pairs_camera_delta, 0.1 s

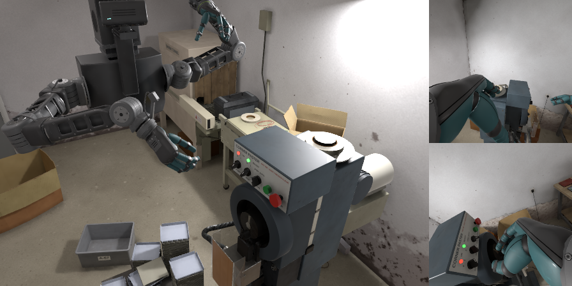R -61 34 908, 75 25 61, 23 76 -60, 22, tips 15 28 124, 21 64 125, 4 66 125, -12 67 122. L -16 -406 1202, -17 98 -12, -86 -9 49, 96, tips 15 12 123, 21 -106 124, 4 -106 125, -13 -107 122. Base. Camera 2076, 0 -86 -51

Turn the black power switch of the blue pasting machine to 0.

R: position x=+41 y=+30 z=+9 rotation rx=+4.5 ry=-0.2 rz=-3.6 grip=+2 thumb thumb_x=+0 thumb_y=-1 thumb_z=+1 index index_x=+0 index_y=+3 index_z=+1 middle middle_x=+0 middle_y=+1 middle_z=-1 ring ring_x=+0 ring_y=+0 ring_z=+0 | L: position x=+0 y=+0 z=+0
